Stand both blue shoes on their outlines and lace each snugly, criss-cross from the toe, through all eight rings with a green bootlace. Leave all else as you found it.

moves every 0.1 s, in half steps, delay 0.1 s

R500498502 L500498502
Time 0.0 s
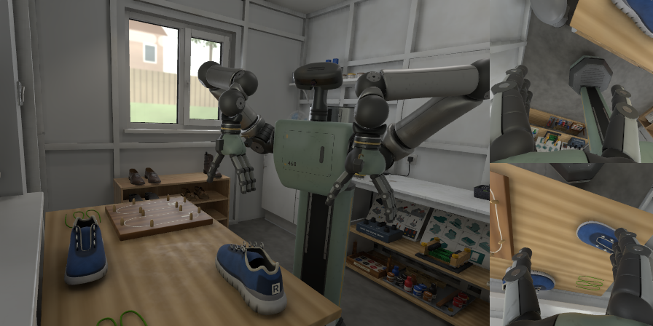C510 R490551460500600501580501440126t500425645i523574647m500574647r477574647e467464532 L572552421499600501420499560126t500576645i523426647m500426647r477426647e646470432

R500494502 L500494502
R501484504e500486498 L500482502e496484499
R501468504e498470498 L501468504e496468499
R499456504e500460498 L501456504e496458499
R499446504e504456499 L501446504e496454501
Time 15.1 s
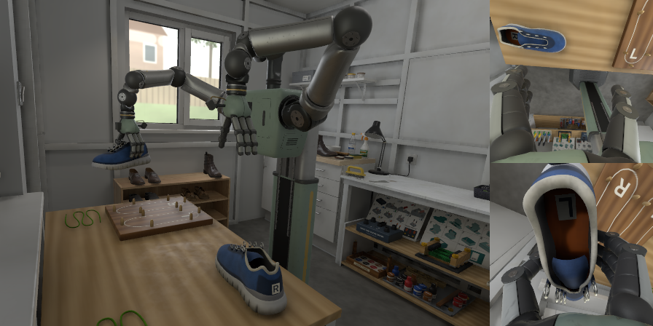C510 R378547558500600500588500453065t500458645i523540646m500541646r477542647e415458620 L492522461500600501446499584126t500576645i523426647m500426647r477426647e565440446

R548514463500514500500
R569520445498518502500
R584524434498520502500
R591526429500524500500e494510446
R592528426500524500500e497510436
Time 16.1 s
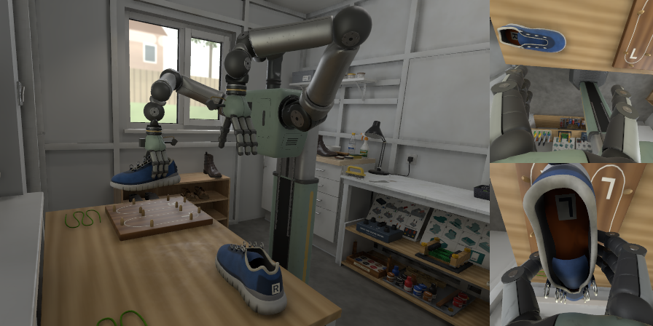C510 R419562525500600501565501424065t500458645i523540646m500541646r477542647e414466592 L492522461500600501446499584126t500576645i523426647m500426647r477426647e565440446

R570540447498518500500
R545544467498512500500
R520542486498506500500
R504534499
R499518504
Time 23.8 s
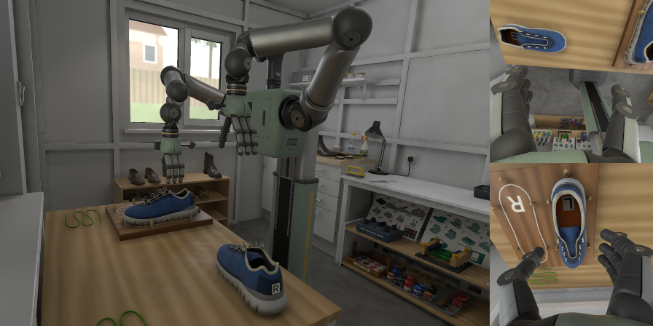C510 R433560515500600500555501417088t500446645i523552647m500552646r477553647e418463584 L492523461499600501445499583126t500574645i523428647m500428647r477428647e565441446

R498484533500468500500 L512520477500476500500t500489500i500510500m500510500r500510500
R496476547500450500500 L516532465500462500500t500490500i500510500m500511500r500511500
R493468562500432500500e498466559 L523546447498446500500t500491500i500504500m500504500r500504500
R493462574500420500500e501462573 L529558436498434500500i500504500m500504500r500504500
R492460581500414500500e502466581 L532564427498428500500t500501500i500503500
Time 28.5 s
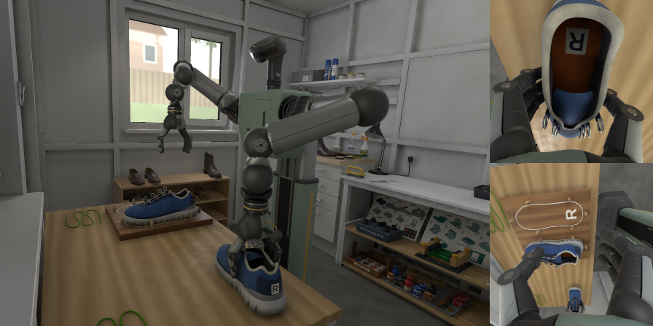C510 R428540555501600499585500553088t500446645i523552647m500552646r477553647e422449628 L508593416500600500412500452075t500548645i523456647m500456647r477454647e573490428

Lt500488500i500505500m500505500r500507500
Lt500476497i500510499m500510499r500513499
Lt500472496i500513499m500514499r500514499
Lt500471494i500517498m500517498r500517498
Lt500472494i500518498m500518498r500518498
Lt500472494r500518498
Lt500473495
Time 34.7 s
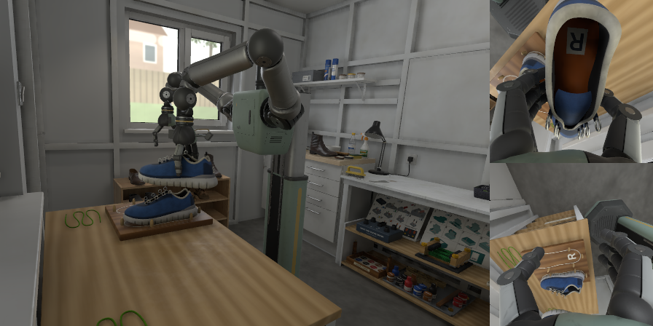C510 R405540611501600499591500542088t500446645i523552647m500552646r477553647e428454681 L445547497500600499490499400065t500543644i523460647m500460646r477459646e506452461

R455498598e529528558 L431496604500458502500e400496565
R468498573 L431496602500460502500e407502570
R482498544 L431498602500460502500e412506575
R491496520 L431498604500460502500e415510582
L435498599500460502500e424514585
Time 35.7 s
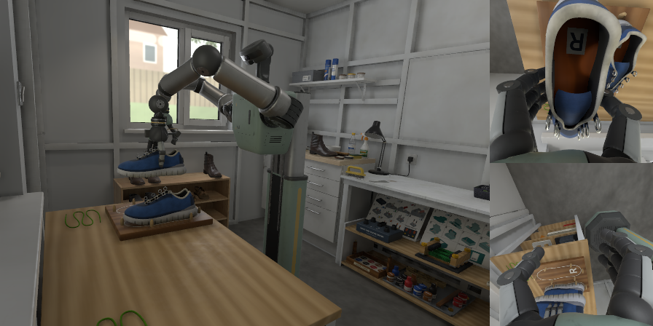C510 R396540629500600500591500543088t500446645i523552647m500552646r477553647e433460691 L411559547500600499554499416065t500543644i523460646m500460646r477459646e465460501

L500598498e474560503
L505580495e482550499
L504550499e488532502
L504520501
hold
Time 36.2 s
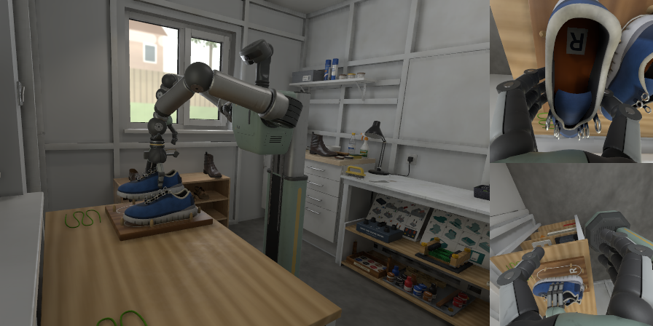C510 R396540628500600500590500543088t500446645i523552647m500552646r477553647e433460691 L411575547500600499554500416065t500543645i523460646m500460646r477459646e461471501

hold
hold
hold
hold
hold
hold
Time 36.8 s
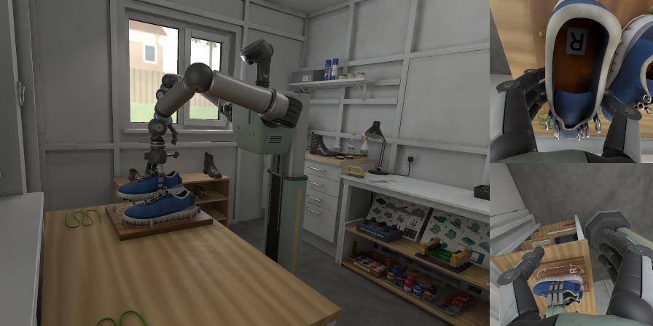C510 R396540628500600500591500543088t500446645i523552647m500552646r477553647e433460691 L411575547500600499554500416065t500543645i523460646m500460646r477459646e461471501

hold
R506496497
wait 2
R502498500
hold
L500500500500498500500
R504498499 L497508505
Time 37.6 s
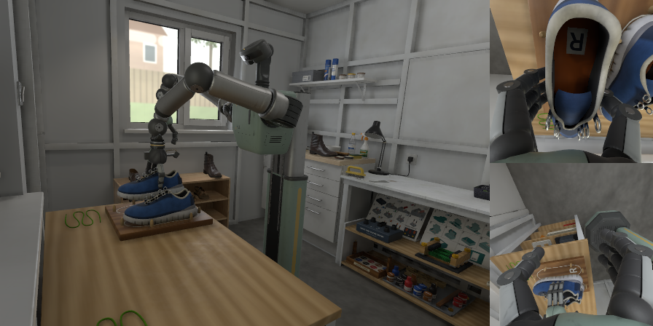C510 R397540628500600500590500543088t500446645i523552647m500552646r477553647e433460691 L411575547500600499554500416065t500543645i523460647m500460646r477459646e461471501

L495516507500498500500
L495522507
L497524505500498502500
L500526502
L502526500
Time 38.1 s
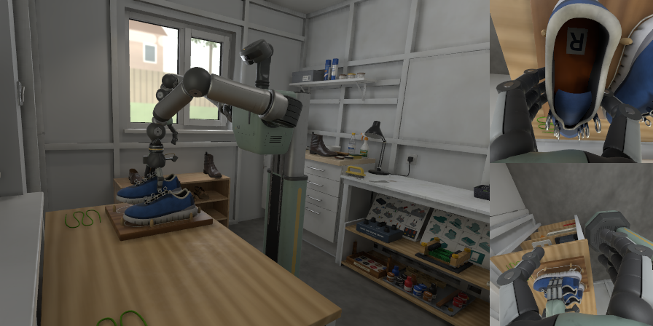C510 R397540628500600500591500543088t500446645i523552647m500552646r477553647e433460691 L409581549500600499556500417065t500543645i523460646m500460646r477459646e459476503

L502522500
L504514499
hold
hold
hold
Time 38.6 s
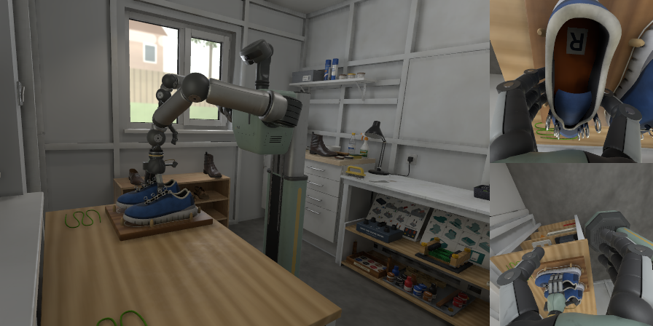C510 R397540628500600500591500543088t500446645i523552647m500552646r477553647e433460691 L409586548499600500556500417065t500543645i523460646m500460646r477459646e458479503

L502496500
hold
L504500499
L504502499
L504504499
L502504500
L502506500
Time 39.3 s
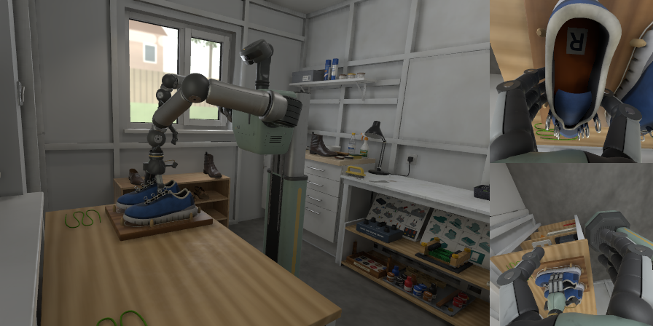C510 R397540628500600500591500543088t500446645i523552647m500552646r477553647e433460691 L409587548499600500556500417065t500543644i523461646m500460646r477459646e458479504

L504496499
hold
L502496500
hold
hold
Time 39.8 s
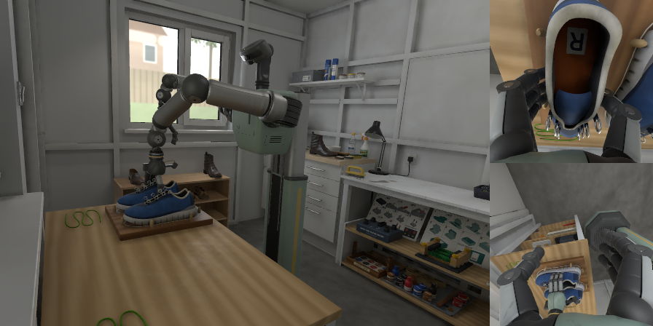C510 R397540628500600500591500543088t500446645i523552647m500552646r477553647e433460691 L409587549499600500556500417065t500543645i523461646m500460646r477459646e458480504

hold
L502498500t500478497i500511499m500512499r500512499
Lt500492500i500504500m500504500r500504500
Lt500501500i500499500m500499500r500499500
hold
Li500499500m500499500r500499500
Lt500499500
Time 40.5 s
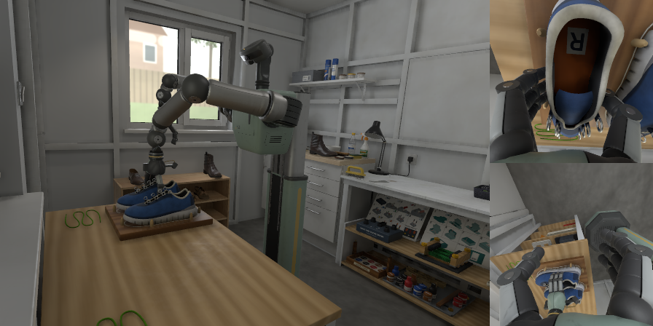C510 R397540628500600500591500543088t500446645i523552647m500552646r477553647e433460691 L409587549499600500556500417072t500547645i523458647m500457647r477456647e458480504

Lt500501500i500498500m500498500r500498500
Lt500504500i500493500m500494500r500494500
Lt500507500i500488500m500489500r500490500
Lt500508500i500490500m500491500
Lt500505500i500495500m500495500r500496500
Lt500502500
hold
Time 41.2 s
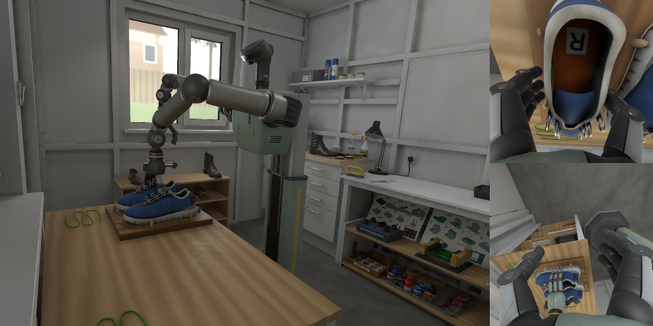C510 R397540628500600500591500543088t500446645i523552647m500552646r477553647e433460691 L409587549499600499556500417089t500554645i523447647m500448647r477447647e458480504

hold
hold
L502486500
L502470500
L502442500
L504418499
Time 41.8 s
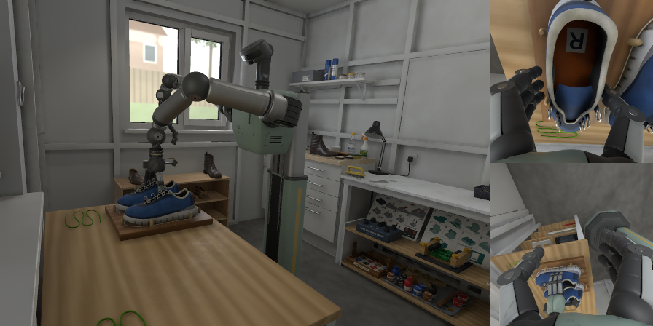C510 R397540628500600500591500543088t500446645i523552647m500552646r477553647e433460691 L409578549499600500556500417089t500554645i523447647m500448647r477447647e459476503

L504408499
L502406500e517442505
L502428500
L502454498
L502478498
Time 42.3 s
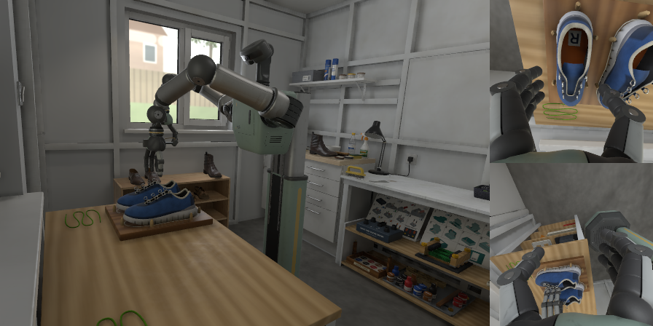C510 R397540628500600500591500543088t500446645i523552647m500552646r477553647e433460691 L409560549499600499556500417089t500554645i523447647m500448647r477447647e463463503

L502492500
hold
hold
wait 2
L504500497
L506500497
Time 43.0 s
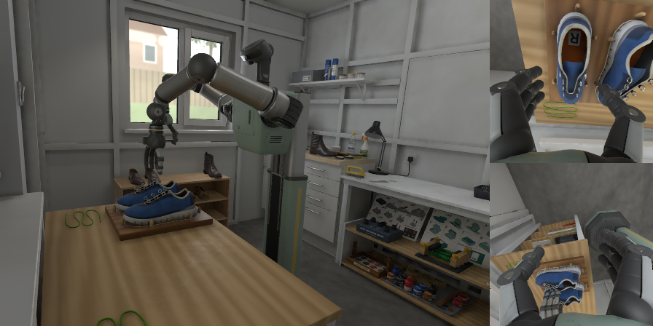C510 R397540628500600500591500543088t500446645i523552647m500552646r477553647e433460691 L409560549499600500556500417089t500554645i523447647m500448647r477447647e463463503

hold
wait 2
Li500498500m500499500r500499500
Lt500506502i500487499m500494501r500487499
Lt500513502i500473496m500487501r500473496
Lt500516501i500464491m500482500r500463491
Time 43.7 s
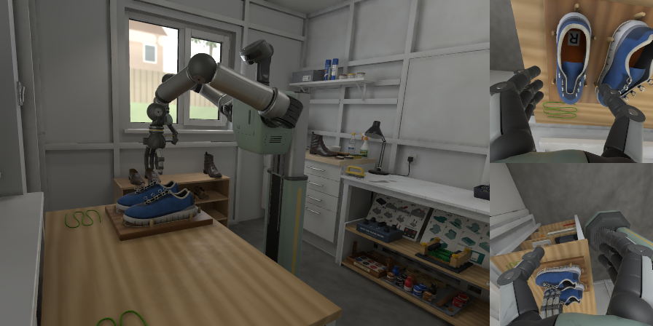C510 R397540628500600500591500543088t500446645i523552647m500552646r477553647e433460691 L409560549499600500556500417105t500561646i523430646m500439648r477430646e463463502

Lt500515500i500466487m500484499r500466487
Lt500510499i500477488r500477488
Lt500507499i500488492r500487491
Lt500504499i500492493r500492493
hold
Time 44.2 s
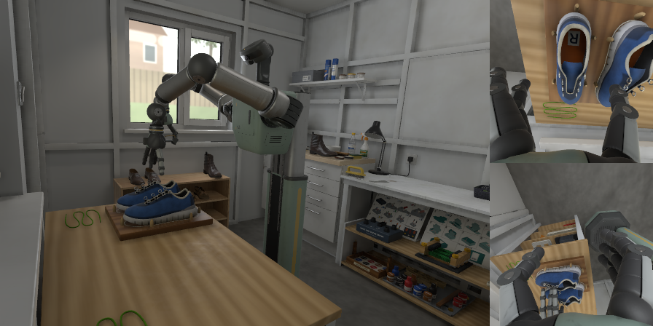C510 R397540628500600500591500543088t500446645i523552647m500552646r477553647e433460691 L409560549499600500556500417126t500574646i523401632m500426646r477400632e463463502

Rt500499500i500502500m500501500r500502500
Rt500494501i500513500m500506501r500513499
Rt500488502i500528496m500513501r500527496
Rt500481501i500539489m500518501r500536491
Rt500483499i500535485m500516499r500534487
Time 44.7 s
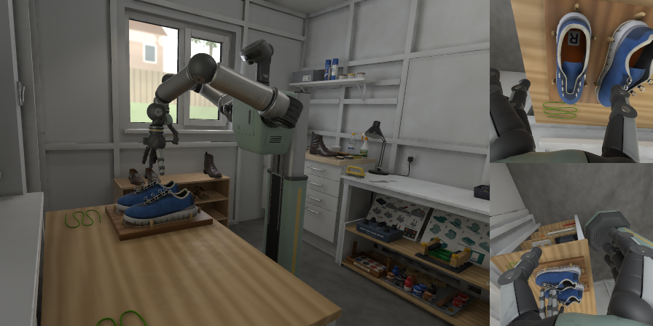C510 R397540628500600500591500543110t500436646i523576644m500564648r477576644e433460691 L409560549499600500556500417126t500576645i523398629m500426646r477398629e463463502

Rt500488498r500523488
Ri500511492r500512491
Ri500505497r500508493
Rt500498500
R501498496500504500500t500504500i500504497m500497500r500504497 L505496495500504500500
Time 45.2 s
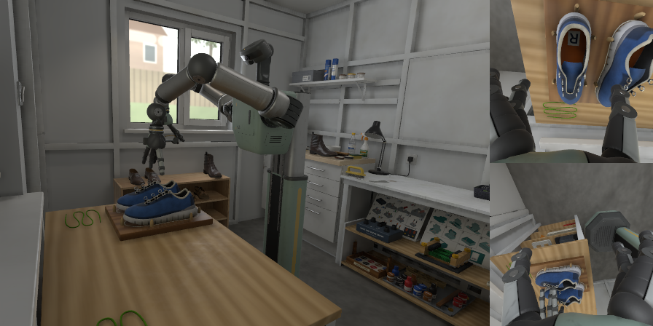C510 R397540628500600500591500543126t500424645i523600631m500574646r477600630e433460691 L409560549499600500556500417126t500576645i523398629m500426646r477398629e463463502

R498500486500510500500t500508500m500493500 L512494488500510500500
R490502469498520502500t500512500m500490500 L524490475500520500500
R481502449498534502500t500511500i500501499m500489500 L540486460500536500500
R471504428496550503500t500510500m500489500 L553478444500552498500
R461506409496564503500t500508500m500489500 L568472429500566498500
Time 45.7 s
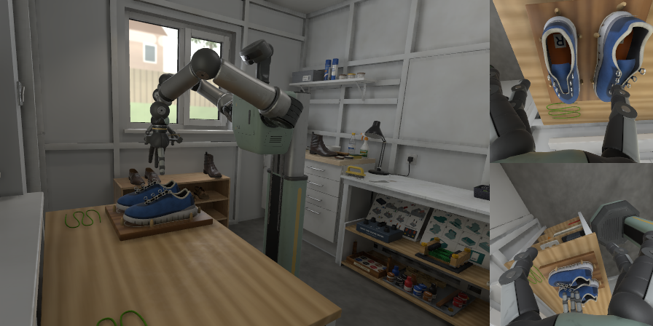C510 R392541618499600499598502517105t500438645i523602629m500560647r477603629e427456682 L417557540499600499531500405126t500576645i523398629m500426646r477398629e470458493

R455508398494572503500t500506500m500489500e453482407 L577468419502576498500e570454428
R451510389495578505500t500505500m500488500e453488399 L584466412502582498500e583452428
R452510391493578505500t500506500m500488498e457500398 L584468414500580498500e586462434
R450510389491580504500t500507499m500488493 L584466414500584498500e592468437
R450508393491580504500t500508500m500489489 L582466416500582498500e596474444
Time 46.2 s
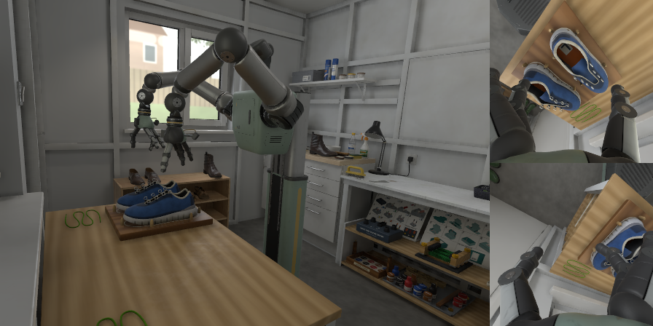C510 R377545585494600496581503442076t500447645i523602629m500540643r477602629e416454655 L441547515499600500450500413126t500576645i523398629m500426646r477398629e493447473

R452510393490580502500t500509500m500489486 L580468416500578498500e599480450
R452510393490578502500t500509497m500490490 L574472424500572498500
R450508393490578502500t500509493m500490494 L562474436500562498500
R451508395488578502500t500509490m500490498 L546482453500546498500
R448512392488580502500t500509488m500490499 L531486470498532498500
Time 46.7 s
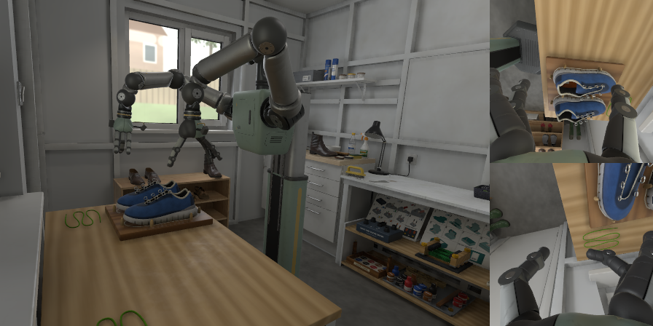C510 R364548558490599494528497404050t500459640i523602629m500527631r477602629e410462626 L456541499500600501413500451126t500576645i523398629m500426646r477398629e518444462

R451516397488580502500t500510489m500489500 L516492487498518498500
R457526408486582502500t500510492m500495500 L508496497
R465546431486578502500t500508496m500495500
R480572467486568501500t500507499m500497500 L500498502
R492594491488556502500t500506501m500497500
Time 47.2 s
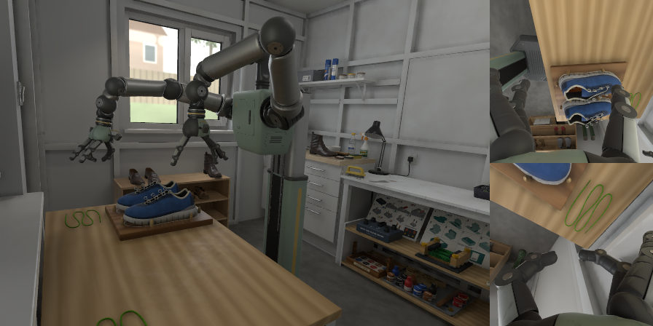C510 R354559536485599492458486410028t500472628i523602629m500517631r477602629e413479599 L458541496500600500409500458126t500576645i523398629m500426646r477398629e520444461

R495610505492536501500t500507501e490564500
R499612506496518501500
R503610504t500505500
R502592502t500505500
R503566504
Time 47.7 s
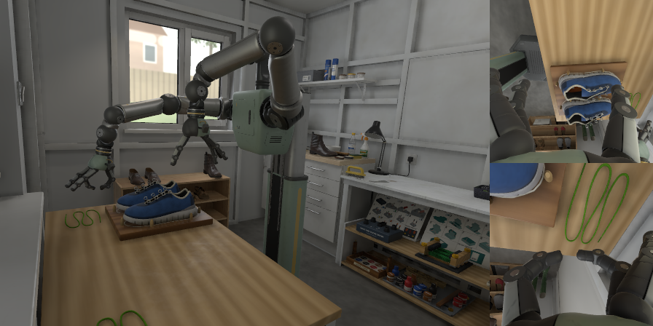C510 R354589536483598492442484420019t500479630i523602629m500515631r477602629e412496597 L458541496500600500409500458126t500576645i523398629m500426646r477398629e520444461

R501532504t500500499m500499499
R501512506t500502498i500498502m500496498r500499502
Rt500501499i500501500m500499500r500501500
Rm500499500
Rt500503499i500498502m500497499r500499501
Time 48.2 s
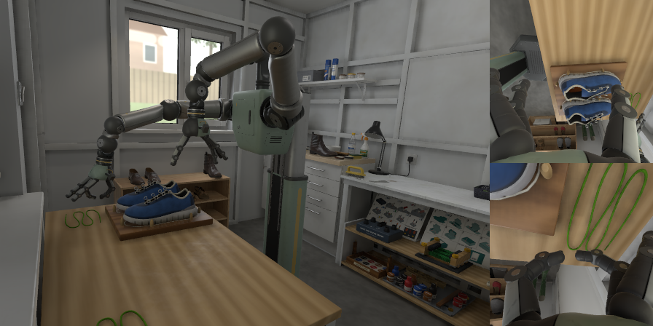C510 R354593536483598491443483420014t500481629i523603629m500513630r477603629e412499596 L458541496500600500409500458126t500576645i523398629m500426646r477398629e520444461

Rt500502500i500499500m500502500r500500499
Ri500501499m500502501
Rm500503501
Ri500504496
Ri500503497r500502498
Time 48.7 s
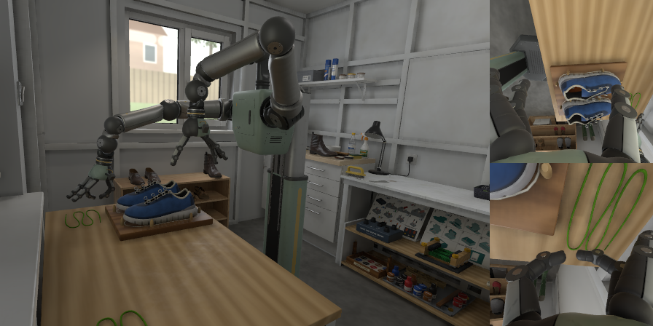C510 R354593536483598491443483420014t500483629i523600631m500515631r477598633e412499596 L458541496500600500409500458126t500576645i523398629m500426646r477398629e520444461

hold
Ri500502498r500502498
Ri500503497
hold
Rr500502498
Ri500502498
hold
hold
Ri500504496
Ri500504496
L501498504
R503498506 L499498506
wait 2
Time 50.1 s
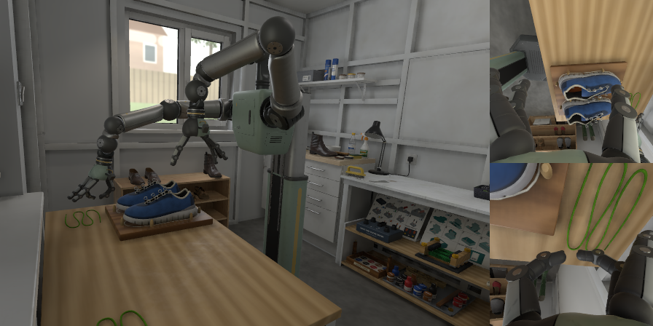C510 R354593536483598491443483420014t500483629i523600632m500515631r477595635e412499597 L458541497500600500409500458126t500576645i523398629m500426646r477398629e519444461

L502498502
hold
B500499501
R505498503500502500500 B500498502
B501496503
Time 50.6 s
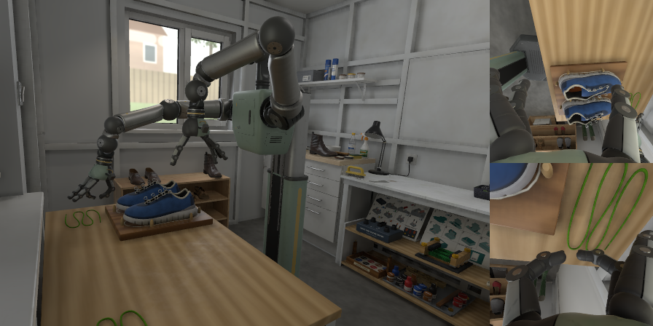C510 R354593536483598492443483420014t500483629i523600632m500515631r477595635e412499597 L458541497500600500410500457126t500576645i523398629m500426646r477398629e520444462

R507500503498502500500 B501494503
R507500503 B501492505
R507498505500502500500 B501490506
R509496504500504500500 B502489507
R511498504500504500500 B502488508
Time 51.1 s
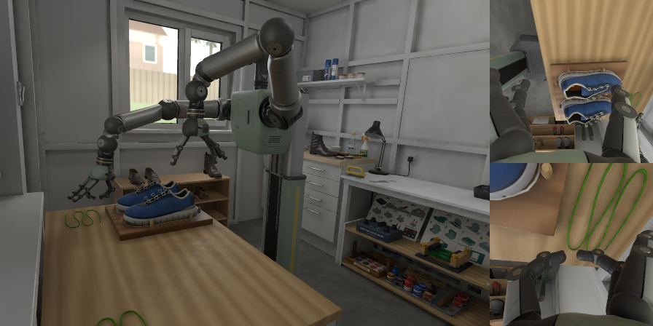C510 R354593536483598491443483420014t500483629i523600632m500515631r477595635e409498600 L457541499500600500410500456126t500576645i523398629m500426646r477398629e520444465

R511500504500504500500 B502488509
R511498502500504500500 B502486510
R511496504500504500500 B503485511
R511498504500504500500 B503484511
R511500504500504500500 B502484510
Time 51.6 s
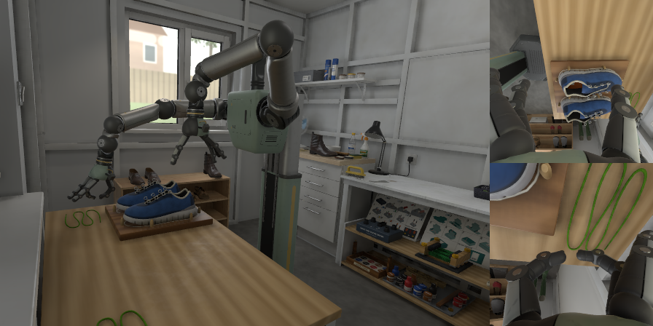C510 R354593536483598491442483420014t500483629i523600632m500515631r477595635e403498603 L457541502500600500412500453126t500576645i523398629m500426646r477398629e520444471

R513500502500504500500 B502484510
R513498504500504500500 B503485511
R513496502500504500500 B503484512
R511498502500504500500 B502484511
R511498502500504500500 B502485510
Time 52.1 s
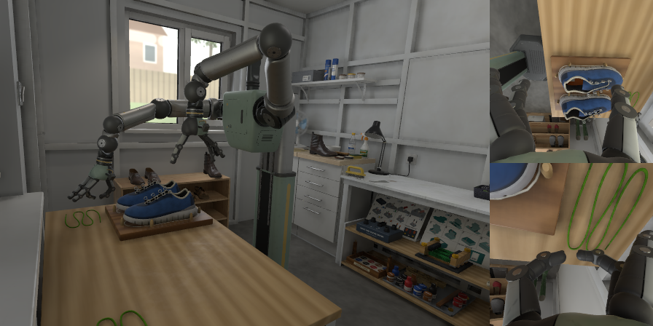C510 R354593536483598491443483420014t500483629i523600632m500515631r477595635e397498606 L455541507500600500414500449126t500576645i523398629m500426646r477398629e520444478

R511498504500504500500 B502486509
R511498504500504500500 B502487509
R509500503500504500500 B502488508
R507498503 B502490507
R507498503500502500500 B502491506
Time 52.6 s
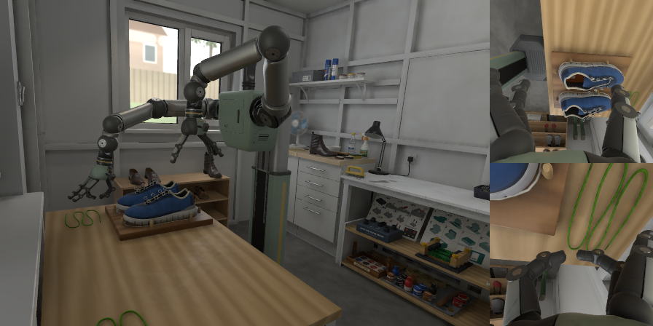C510 R354593536483598492442483420014t500483629i523600632m500515631r477595635e392498607 L454540510500600500416500446126t500576645i523398629m500426646r477398629e520444483

R506498501 B501492506
R506498501500502500500 B501494505
B501496503
B500497501
hold
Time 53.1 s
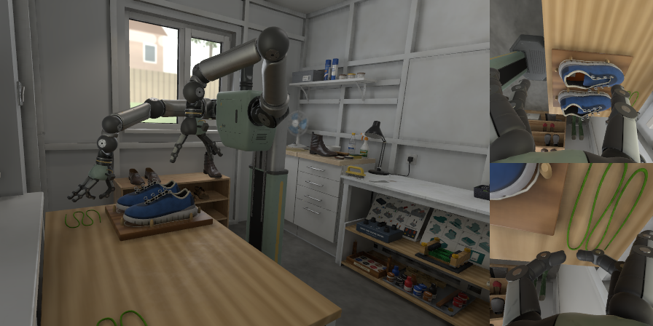C510 R354593536483598492443483420014t500483629i523600632m500515631r477595635e391498608 L453540512500600500417500445126t500576645i523398629m500426646r477398629e519444486

R503498504
hold
hold
R500504502497500494500
R500510502494500487500
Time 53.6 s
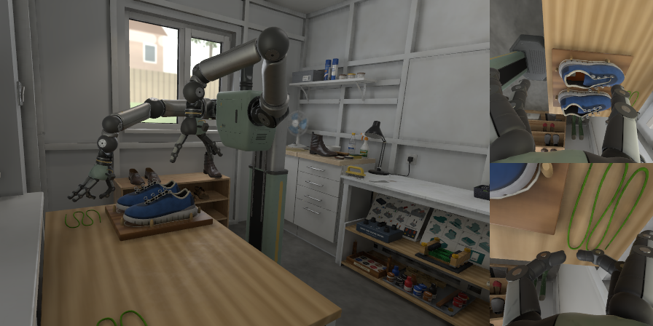C510 R354593536483598491443483420014t500483629i523600632m500515631r477595635e390498608 L453541512500600500417500445126t500576645i523398629m500426646r477398629e519444486

R498518502488500478500
R498526502484500468500
R498536502481502463500
R500538500481502463500e538552452
R498536500485500472500e544550451
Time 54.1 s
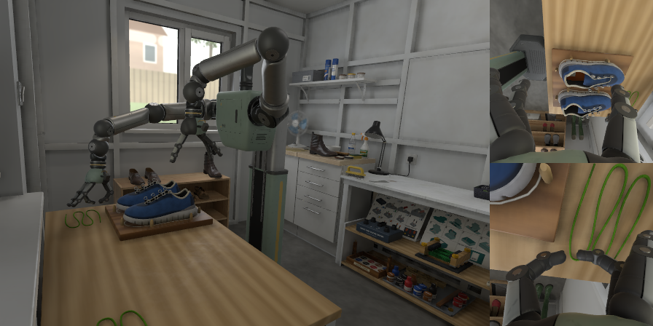C510 R354601536509597479438489422014t500483629i523600632m500515631r477595635e394508605 L453541512500600500417500445126t500576645i523398629m500426646r477398629e519444486

R500526498489500484500e538544463
R505522503494500491500r500505496e525536479
R505516505
R503510506r500504497
Rt500500501r500503497
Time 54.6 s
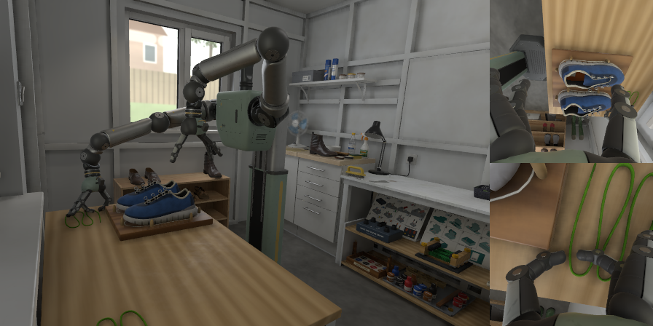C510 R353607535521594473438492422014t500483628i523600632m500515631r477599633e399515600 L453540512500600500417500445126t500576645i523398629m500426646r477398629e519444486

Rr500504497
hold
Rt500500502
R503502504
R503500504t500499503
hold
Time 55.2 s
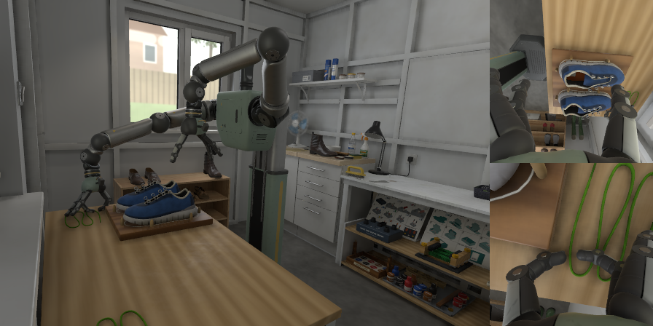C510 R353607535521594474437492422014t500484628i523600632m500515631r477601630e400515599 L453541512500600500417500445126t500576645i523398629m500426646r477398629e519444486

hold
R505500505
hold
hold
Rt500501501i500503497m500498500
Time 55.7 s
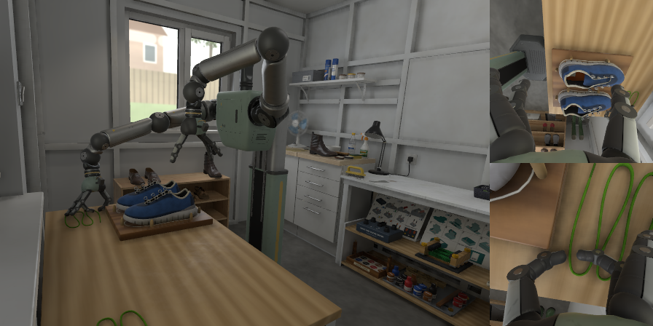C510 R353607535521594473438492422014t500484629i523600632m500515631r477601630e399514600 L453541512500600500417500445126t500576645i523398629m500426646r477398629e519444486

Rt500505500m500495500
R505500503
Rm500495500
Rt500504500m500495500
R503498506t500503500m500495500
Rt500503500m500495500
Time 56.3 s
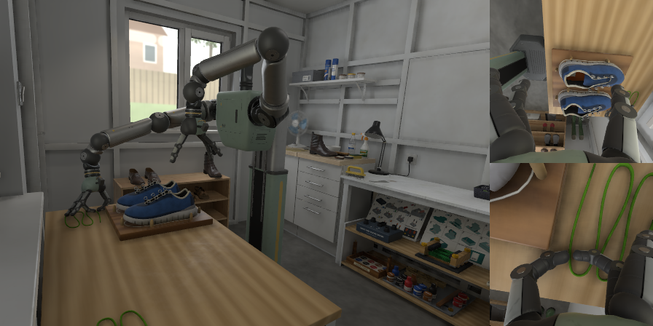C510 R353607535521594473438492422002t500489629i523599632m500509631r477601630e399514600 L453541512500600500417500445126t500576645i523398629m500426646r477398629e519444486

Rt500504500m500495500
Rt500504500m500495500
Rt500504500m500494500
Rt500500499m500497499
Rt500504497i500503498m500493495r500500499
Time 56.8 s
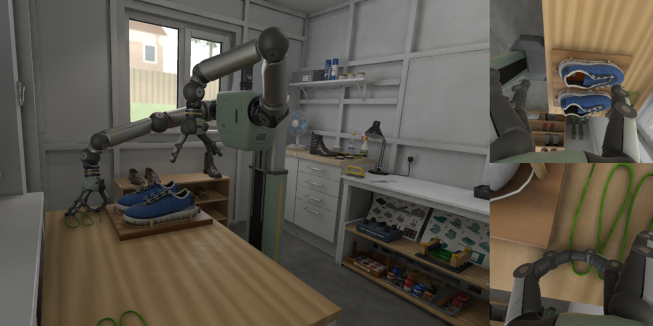C510 R353607535521594473437492422000t500491630i523599632m500505632r477601630e399514600 L453540512500600500417500445126t500576645i523398629m500426646r477398629e519444486

Rt500508494i500499500m500487491r500497502
R505498505t500510494i500496503m500485490r500494505 L498500502t500498500m500502500
R505484505t500510494i500494505m500484489r500494505 L489506506504502497500t500495500m500506500
R503464508t500509494i500494505m500486490r500495504 L471514509508506497500t500492500m500509500
R498438513498502498500t500506496i500493505m500490493r500495503 L444528516515512493500t500490499m500510500
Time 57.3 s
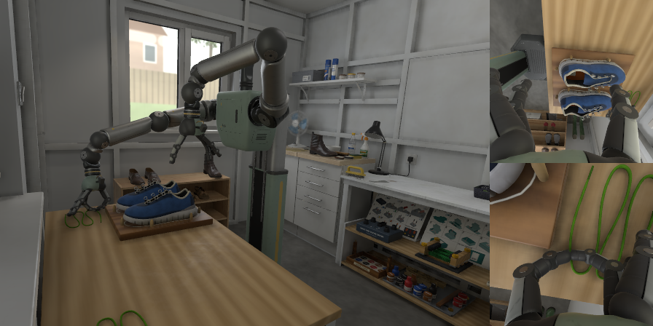C510 R353603535520594473437492422000t500491630i523595636m500505632r477593637e398512601 L450542512502600503416503447122t500571646i523398629m500432647r477398629e516445486

R499416516495504495500i500493505 L419542523520516488500t500490499m500510500e397536506
R497406517492506491500t500507496i500494504m500489493r500497502 L401552526524518488500t500491499m500511500e378554510
R500406520492510487500t500507495i500494503m500488492r500495503 L391558528528520489500t500493500m500511500
R512414532489512486500t500508495i500497502m500487491r500494503 L389560528530520488500t500494500m500512500
R525428550489510484500t500509494i500497501m500486490r500496502e448484619 L393558527529518491500t500494500m500512500
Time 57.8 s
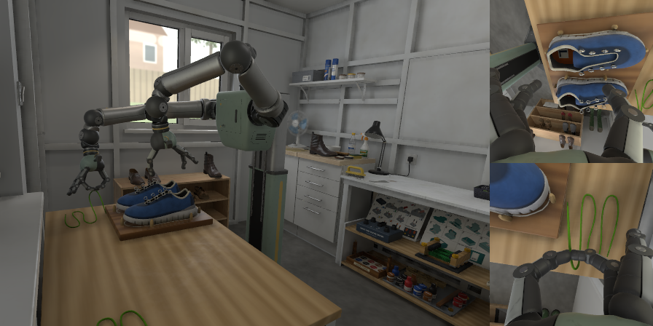C510 R353578540526589464430492429000t500491630i523586642m500505632r477585642e385500618 L421558519518595528409526468092t500558645i523398629m500449647r477398629e484458492

R537450569489510484500i500496502m500485489r500497502e455500636 L399554528527516493500t500493500m500512496
R549468579489510484500t500510493i500497501m500484488r500496502e468518640 L407548525524514496500t500492500m500512491
R553480582489510484500i500496502r500496502e483534631 L432534516512508498500t500491500m500511487
R556482583491508485500i500496502r500499500e498530624 L457522510t500491499m500510487
R557484581494506487500i500496502r500499500 L482508503500500502500t500491496m500510492
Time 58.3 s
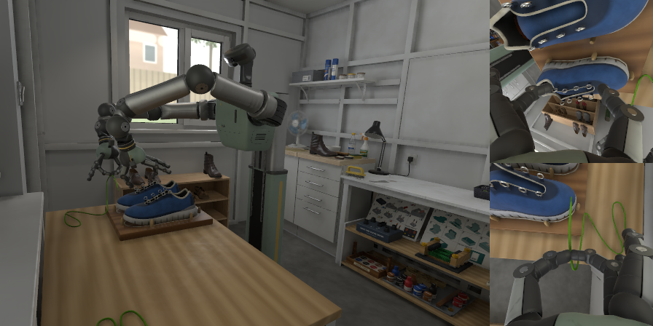C510 R364571559533582454424494436000t500491630i523581644m500505632r477581644e378504657 L402568525524589538408534480066t500549645i523398629m500466635r477398629e460473509

R554482574496504491500r500498501 L498500498t500491492m500510496
R543486557i500498501r500497501 Lt500491490m500510499
R529492535r500497501 Lt500490487m500510499
R515496518 Lt500490490m500506500
Ri500499500 Lt500491493m500505500
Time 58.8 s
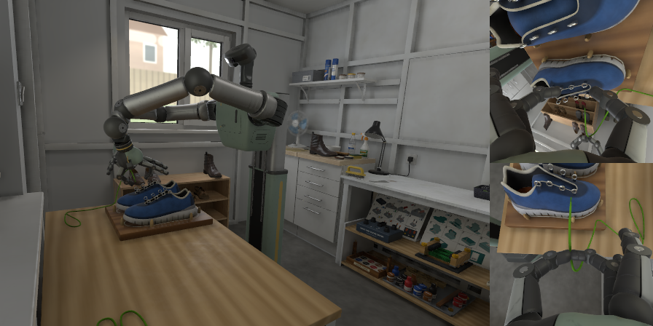C510 R373568572535580452422496437000t500491630i523578645m500505632r477578645e380506674 L401568525524589539408533480037t500534632i523398629m500480631r477398629e459473510

Lt500492497m500505500
Lt500493500m500504500
Lt500494501
Lt500494501
Lt500495500
